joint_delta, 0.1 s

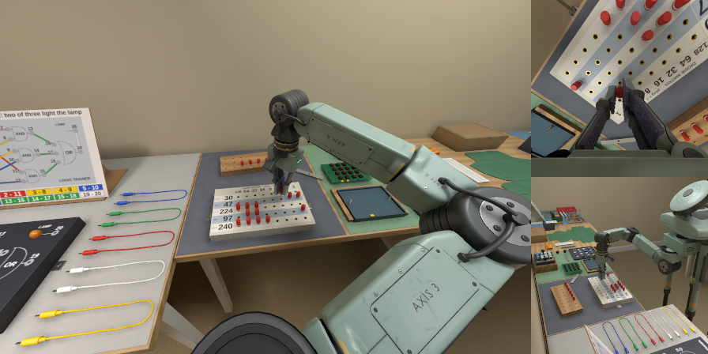R joints 76 106 -71 112 -68 101 -94, 631 -121 81, 0 0 -100, 72 70 0, 9. Torso joints 522. Base. Head -8 40. Camera 240 -12 461, 76 -11 -64, -14 -99 0

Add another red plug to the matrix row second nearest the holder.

R501498498502498498501491
